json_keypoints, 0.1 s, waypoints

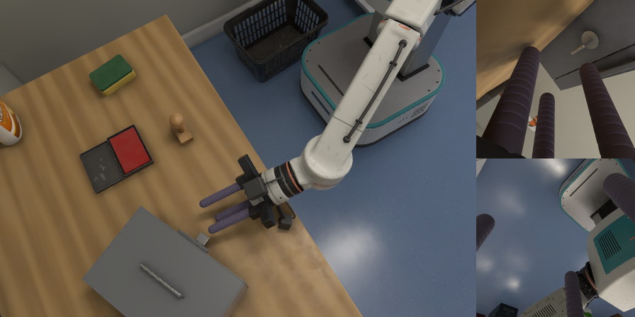R 433 3 242, 0 0 -100, 0 -100 0, 116. L 881 454 40, 92 -18 -35, 32 86 40, 46. Camera 874 705 814, -11 -39 -91, -87 49 -10
{"right": {"points": [433.1, 2.9, 361.5, 433.6, 71.4, 241.8, 433.0, -64.6, 241.2]}, "left": {"points": [770.5, 475.3, 82.4, 891.3, 482.1, 53.3, 869.9, 425.3, 26.6]}}

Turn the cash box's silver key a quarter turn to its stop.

{"right": {"points": [433.4, 2.8, 361.6, 434.1, 71.5, 242.0, 433.5, -64.5, 241.2]}, "left": {"points": [759.9, 452.5, 98.7, 884.6, 468.6, 73.8, 854.6, 391.5, 37.5]}}
